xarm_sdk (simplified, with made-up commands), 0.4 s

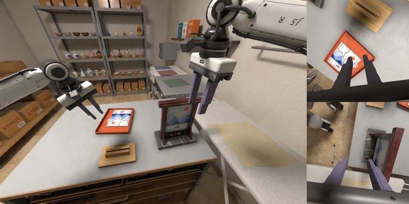R 482 -102 334, 1 0 -100, 94 34 1, 55. L 524 358 203, 28 -9 -96, -81 51 -29, 30. Base. Head 8 33. Camera 158 12 547, 83 11 -55, 14 -99 0
right.set_servo_cartesian([481.7, -102.0, 334.3, 179.2, 0.2, 109.8])
right.set_gripper_position(364)
left.set_servo_cartesian([524.1, 357.9, 203.5, -163.2, 4.0, -121.1])
left.set_gripper_position(197)
base.move(0.0, 0.0, 0.0)
head.move(7.9, 33.2)

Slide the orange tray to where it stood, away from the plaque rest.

right.set_servo_cartesian([476.6, -104.3, 334.4, 179.7, 0.0, 109.9])
left.set_servo_cartesian([536.2, 422.6, 159.5, -166.5, 20.8, -138.4])
base.move(0.2, -0.1, 0.0)
head.move(7.8, 33.2)
